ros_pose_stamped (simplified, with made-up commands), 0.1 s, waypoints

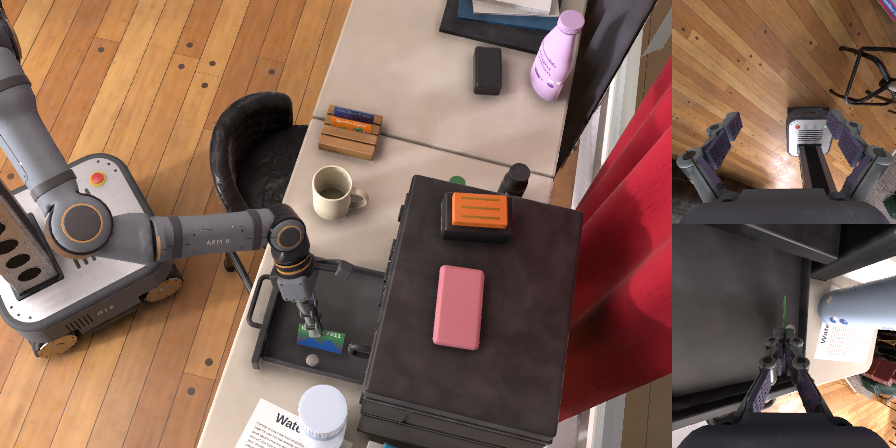R 352 -722 88, -4 -54 -84, -63 -64 44, 1. L 641 216 130, 0 0 -100, 0 -100 0, 106. Camera 122 -1111 1499, 24 35 -91, 85 -52 2
right_pose: {position: {x: 0.3521, y: -0.7217, z: 0.0876}, orientation: {x: 0.902, y: -0.326, z: 0.076, w: 0.272}}
right_gripper: {position: 0.0011}
left_pose: {position: {x: 0.6407, y: 0.2158, z: 0.1296}, orientation: {x: -1.000, y: 0.000, z: 0.001, w: 0.001}}
left_gripper: {position: 0.1060}

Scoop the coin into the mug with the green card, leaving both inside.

right_pose: {position: {x: 0.3516, y: -0.7206, z: 0.0808}, orientation: {x: 0.901, y: -0.325, z: 0.075, w: 0.279}}
right_gripper: {position: 0.0000}
left_pose: {position: {x: 0.6408, y: 0.2162, z: 0.1295}, orientation: {x: -1.000, y: 0.000, z: 0.001, w: 0.000}}
